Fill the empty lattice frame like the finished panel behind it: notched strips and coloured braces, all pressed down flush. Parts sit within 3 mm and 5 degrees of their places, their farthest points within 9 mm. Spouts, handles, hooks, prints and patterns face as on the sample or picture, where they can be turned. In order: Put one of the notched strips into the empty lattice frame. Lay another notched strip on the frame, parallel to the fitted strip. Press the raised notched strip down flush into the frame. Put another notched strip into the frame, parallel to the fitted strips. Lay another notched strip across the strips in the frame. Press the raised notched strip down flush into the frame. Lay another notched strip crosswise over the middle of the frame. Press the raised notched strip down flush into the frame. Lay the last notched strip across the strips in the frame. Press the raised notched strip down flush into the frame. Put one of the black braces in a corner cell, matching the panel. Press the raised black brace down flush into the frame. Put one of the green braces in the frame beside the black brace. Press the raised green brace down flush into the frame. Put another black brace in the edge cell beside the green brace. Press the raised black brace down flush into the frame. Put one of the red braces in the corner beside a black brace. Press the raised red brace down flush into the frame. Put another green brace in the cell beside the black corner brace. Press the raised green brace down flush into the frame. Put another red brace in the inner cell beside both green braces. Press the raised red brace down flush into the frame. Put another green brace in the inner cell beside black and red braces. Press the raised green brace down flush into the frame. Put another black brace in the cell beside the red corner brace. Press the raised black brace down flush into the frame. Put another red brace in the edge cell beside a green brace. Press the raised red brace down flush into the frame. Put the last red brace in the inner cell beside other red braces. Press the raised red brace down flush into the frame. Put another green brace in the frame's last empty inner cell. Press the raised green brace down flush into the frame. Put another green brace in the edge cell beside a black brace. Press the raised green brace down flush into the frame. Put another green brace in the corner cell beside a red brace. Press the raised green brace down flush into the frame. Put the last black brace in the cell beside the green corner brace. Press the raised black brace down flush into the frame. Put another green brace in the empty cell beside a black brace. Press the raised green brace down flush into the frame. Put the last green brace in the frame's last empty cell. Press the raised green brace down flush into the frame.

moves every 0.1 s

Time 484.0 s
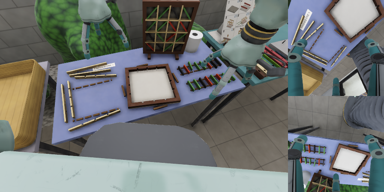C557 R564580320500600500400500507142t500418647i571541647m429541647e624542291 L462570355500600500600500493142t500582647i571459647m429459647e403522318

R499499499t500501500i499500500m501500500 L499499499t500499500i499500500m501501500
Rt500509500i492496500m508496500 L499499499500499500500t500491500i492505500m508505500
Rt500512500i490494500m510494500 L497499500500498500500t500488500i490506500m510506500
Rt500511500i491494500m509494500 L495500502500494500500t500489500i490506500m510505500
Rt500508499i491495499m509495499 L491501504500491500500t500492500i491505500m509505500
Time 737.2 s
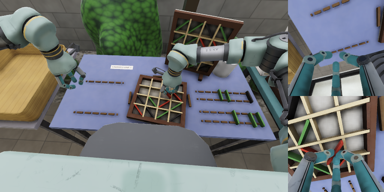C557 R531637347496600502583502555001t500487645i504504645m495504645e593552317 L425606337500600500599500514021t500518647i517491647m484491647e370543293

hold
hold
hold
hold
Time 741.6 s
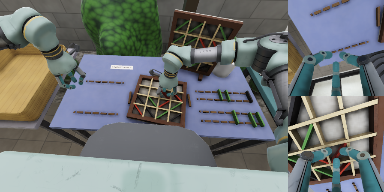C557 R528639346498600499585502553022t500480646i516509646m484510646e588554319 L425606337500600500599500514021t500518647i517491647m484491647e370543293

R501509498i502501501m498499501
hold
Ri502502502m497500502
hold
Ri503503502
hold
Ri504503503
R501504497m497500503
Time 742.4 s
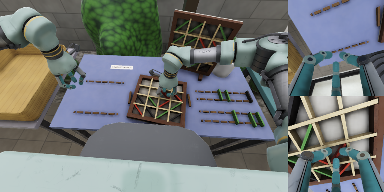C557 R528640346499600499585502553022t500480646i516509646m484510646e588554319 L425606337500600500599500514021t500518647i517491647m484491647e370543293

R501498497i504504503
R503489497m496500503
R507479498500501501500
R517474499500504501500t500502500i499500500m501499500
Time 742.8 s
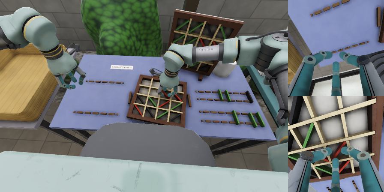C557 R529636345498600499585502553027t500480646i519512648m480510649e589553318 L425606337500600499599500514021t500518647i517491647m484491647e370543292

R532477500500507500500i497498498m503500498
R548486500500511500500t500501500i497497498
R560493501500513500500i498498499m502500499
R567497501500515500500
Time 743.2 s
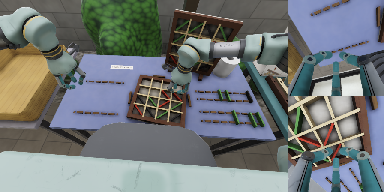C557 R544632346498600499591502542021t500482646i516510647m484509647e600548313 L425605337500600500599500514021t500518647i517491647m484491647e370543293

R569499501500515499500
R570499501500515499500
R570499501501515499500
R570499501501515499500
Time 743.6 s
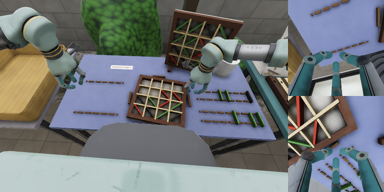C557 R566632347498600499597502526021t500481646i516509647m484509647e614548303 L424606337500600500599500514021t500518647i517491647m484491647e369543293

R570499501501516499500
R569502501500515499500
R570505501500515499500
R568509500500515499500
